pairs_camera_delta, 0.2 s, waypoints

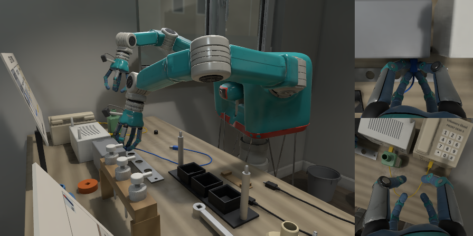R -269 -128 1050, -22 98 0, -11 -2 99, 45, tips 0 -29 123, 29 0 124, 0 29 123, -29 0 123. L -173 96 806, -23 97 11, -95 -25 20, 15, tips 0 17 123, 18 0 123, 0 -11 122, -11 0 122. Base. Camera 351, -1 -96 -27

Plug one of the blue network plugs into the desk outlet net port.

R: position x=-1 y=+0 z=+0 thumb thumb_x=+0 thumb_y=+0 thumb_z=+0 index index_x=+0 index_y=+0 index_z=+0 middle middle_x=+0 middle_y=+0 middle_z=+0 ring ring_x=-1 ring_y=+0 ring_z=+0 | L: position x=-11 y=-3 z=-7 rotation rx=-3.3 ry=-2.0 rz=+5.7 grip=-14 thumb thumb_x=+0 thumb_y=-6 thumb_z=-3 index index_x=-9 index_y=+0 index_z=-4 middle middle_x=+0 middle_y=+7 middle_z=-4 ring ring_x=+8 ring_y=+0 ring_z=-4 | base forward=+0 left=+0 turn_left=-0.1
